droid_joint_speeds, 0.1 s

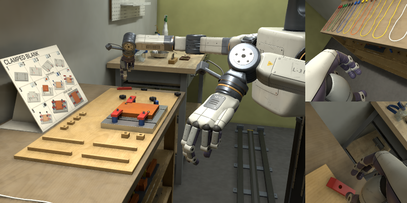R joints 77 68 -75 53 49 -82 78, 529 -739 79, 0 2 -100, -2 -100 -2, 34, tips 15 22 124, 24 72 125, 6 71 125, -10 40 66, -21 39 60. L joints 94 81 -84 120 59 -84 71, 505 413 166, 4 0 -100, -85 -53 -4, 32, tips 15 -23 124, 23 -70 126, 6 -70 125, -10 -40 66, -22 -39 59. Torso joints 665. Base. Camera 752 1081 494, -20 -94 -29, -98 20 3

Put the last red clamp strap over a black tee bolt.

[-0.14, -0.02, 0.00, -0.03, 0.02, 0.12, 0.08, 0.64, 0.000, 0.000, 0.000, 0.000, 0.000, 0.000, 0.000, 0.000, 0.000, 0.000, 0.000, 0.000, 0.000, 0.000, 0.000, 0.00, 0.00, 0.00, 0.00, 0.00, 0.00, 0.00, 0.67, 0.000, 0.000, 0.000, 0.000, 0.000, 0.000, 0.000, 0.000, 0.000, 0.000, 0.000, 0.000, 0.000, 0.000, 0.000, 0.000, 0.000, 0.000, 0.00]
